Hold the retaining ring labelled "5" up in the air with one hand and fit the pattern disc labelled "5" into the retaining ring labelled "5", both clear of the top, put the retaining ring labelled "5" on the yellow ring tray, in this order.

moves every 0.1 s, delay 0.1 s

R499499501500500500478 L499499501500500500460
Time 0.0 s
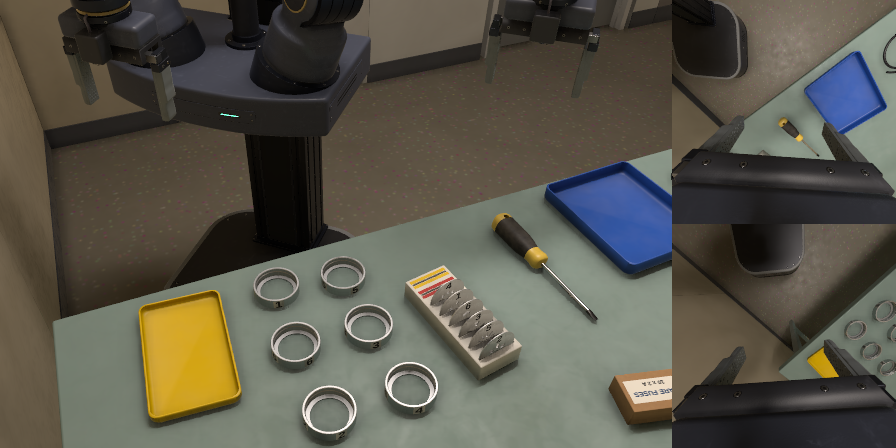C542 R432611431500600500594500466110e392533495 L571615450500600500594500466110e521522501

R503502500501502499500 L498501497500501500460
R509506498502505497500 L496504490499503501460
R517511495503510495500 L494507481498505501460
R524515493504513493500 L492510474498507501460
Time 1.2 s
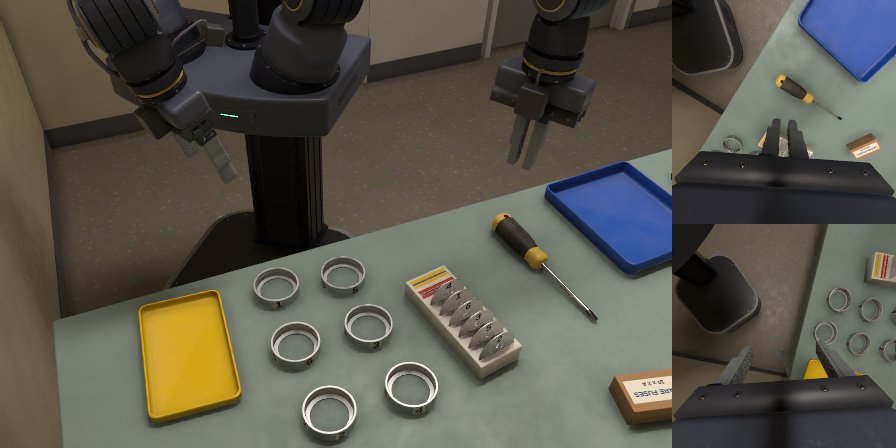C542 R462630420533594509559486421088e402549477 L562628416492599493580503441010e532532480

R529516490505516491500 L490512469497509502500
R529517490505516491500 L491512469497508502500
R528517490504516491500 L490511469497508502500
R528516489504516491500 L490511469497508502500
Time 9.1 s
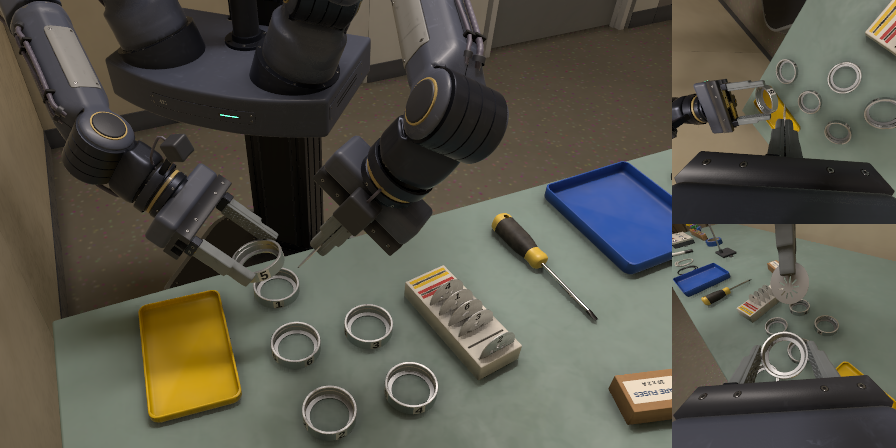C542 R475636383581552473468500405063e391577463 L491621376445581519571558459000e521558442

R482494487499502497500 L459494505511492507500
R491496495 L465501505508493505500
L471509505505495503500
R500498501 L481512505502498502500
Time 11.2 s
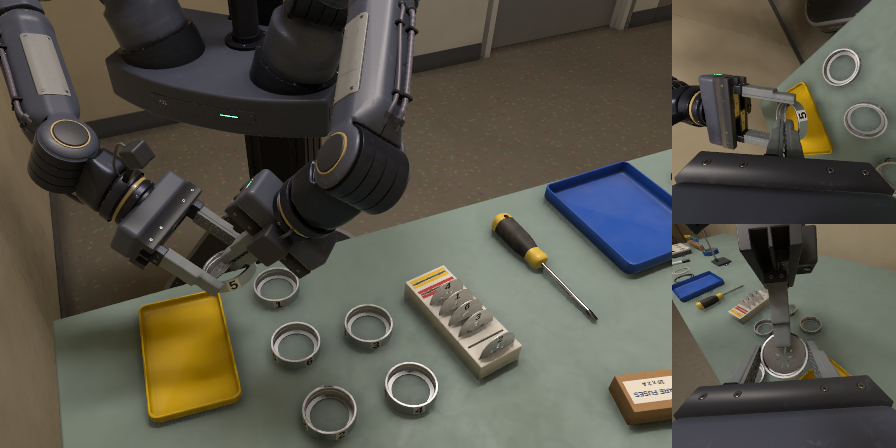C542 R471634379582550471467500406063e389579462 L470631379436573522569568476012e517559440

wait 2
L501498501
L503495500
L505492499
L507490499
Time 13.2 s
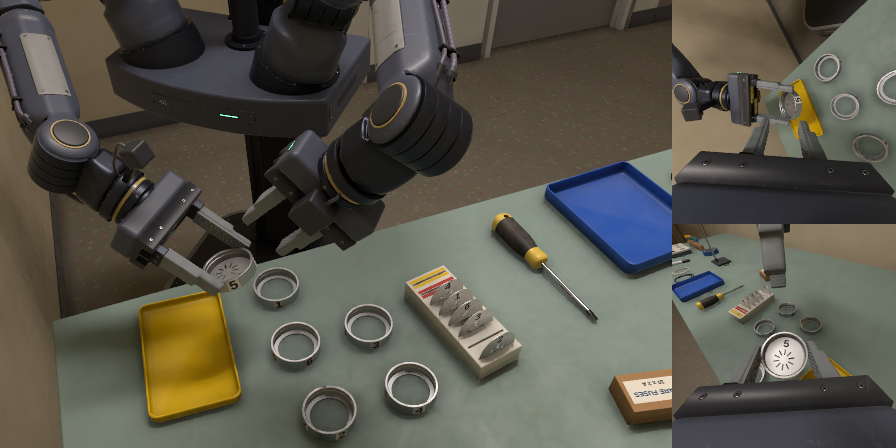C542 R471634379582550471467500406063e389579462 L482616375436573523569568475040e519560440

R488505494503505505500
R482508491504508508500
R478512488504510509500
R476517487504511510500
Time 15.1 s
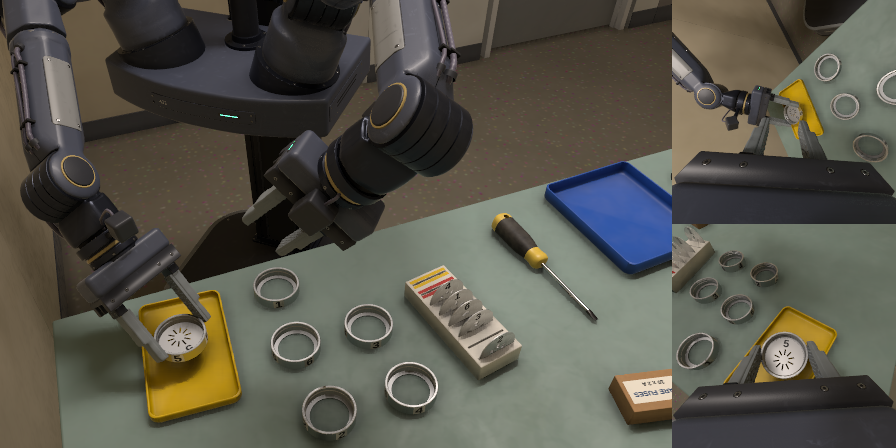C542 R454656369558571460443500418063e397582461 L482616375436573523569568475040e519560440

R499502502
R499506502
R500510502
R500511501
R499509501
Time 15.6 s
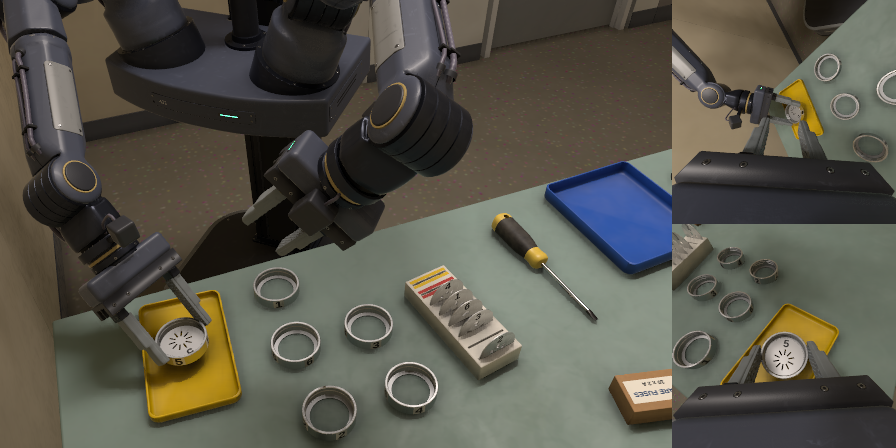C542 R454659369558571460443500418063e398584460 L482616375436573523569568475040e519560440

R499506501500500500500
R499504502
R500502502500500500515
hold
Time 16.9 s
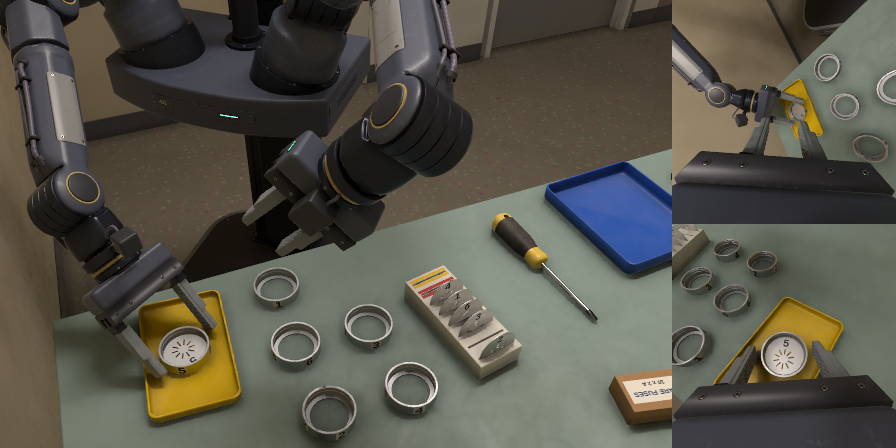C542 R454660370558571460443500418078e397584461 L482616375436573523569568475040e519560440

R493478505
R491471507
R490467508
R489464508
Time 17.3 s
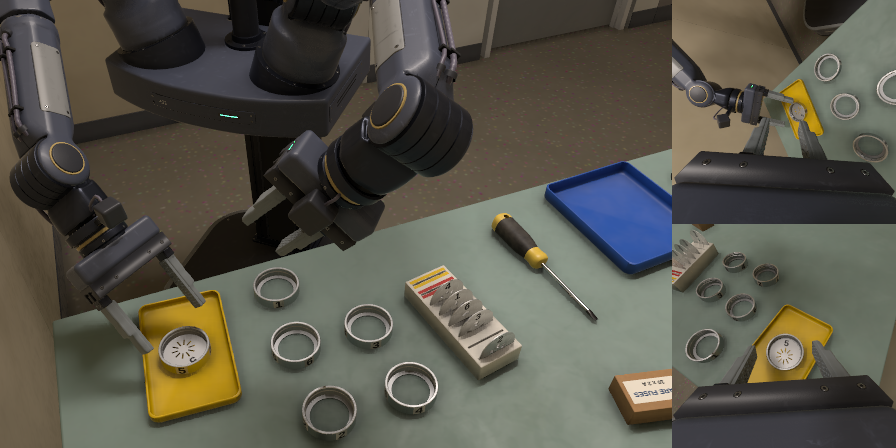C542 R450649372558571459443500418078e393574464 L482616375436573523569568475040e519560440

R489463509
R491469508e491482508
R494477506
R496489503 L500499501
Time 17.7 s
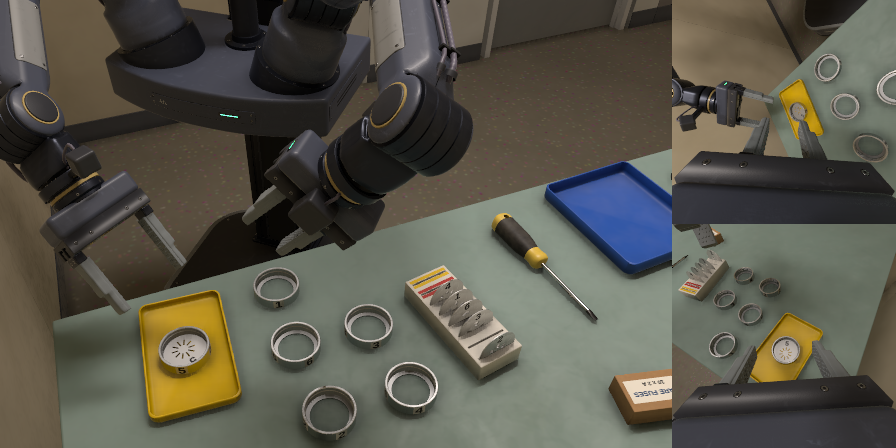C542 R447636374558571460443500418078e390565468 L482616375436573523569568475040e519560440

hold
R500499501
L499499502
hold
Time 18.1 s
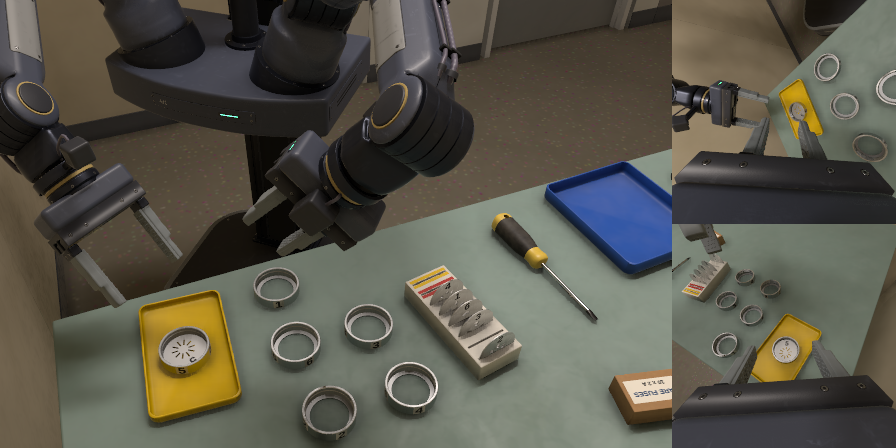C542 R446635374558571460443500418078e390564468 L482616375436573523569568475040e519560440

hold
hold
hold
hold
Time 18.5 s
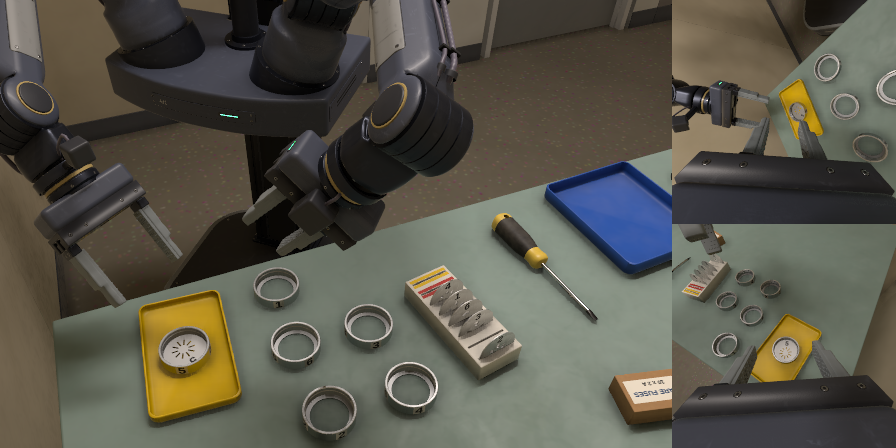C542 R446635374558571460443500418078e390564468 L482616375436573523569568475040e519560440

hold
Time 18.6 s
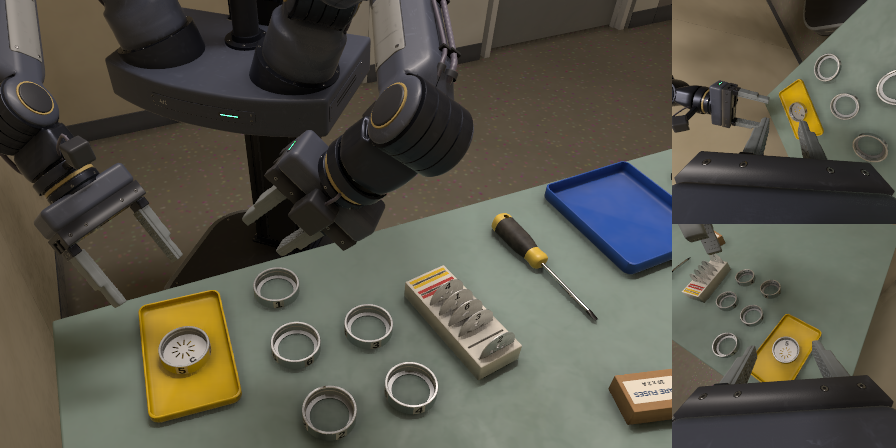C542 R446635374558571460443500418078e390564468 L482616375436573523569568475040e519560440

R499499502
done
